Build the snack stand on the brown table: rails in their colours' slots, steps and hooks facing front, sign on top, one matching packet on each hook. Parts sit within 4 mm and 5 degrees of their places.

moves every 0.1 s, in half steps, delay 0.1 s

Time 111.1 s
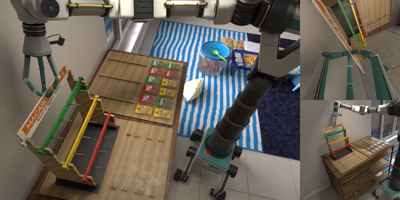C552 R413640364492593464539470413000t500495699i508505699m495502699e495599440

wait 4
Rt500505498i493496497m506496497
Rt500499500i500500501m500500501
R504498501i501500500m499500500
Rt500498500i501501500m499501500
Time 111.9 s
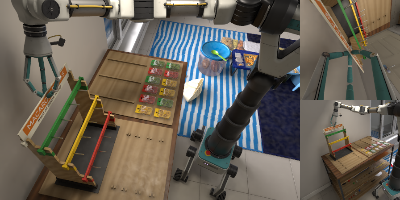C552 R413640364491593464539470413003t500494699i509506700m494503699e495599440

Rt500498500i501501499m498501499
Rt500498500i502501500m498502500
Rt500491500i507503500m492505500
Rt500490500i507503500m491505500
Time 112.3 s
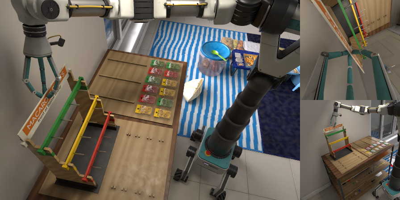C552 R413641364492593464539470413008t500491699i511507699m492504699e495599440

Rt500492501i504502500
hold
Rm499501501
hold
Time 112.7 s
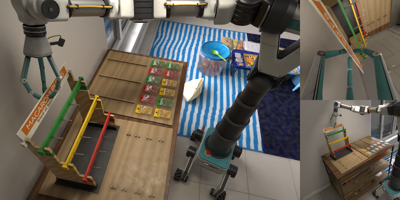C552 R413640364492593464539470413024t500482700i517510700m484509699e495599440

hold
R505484503
R507466502e499478477
R516438499e499470477
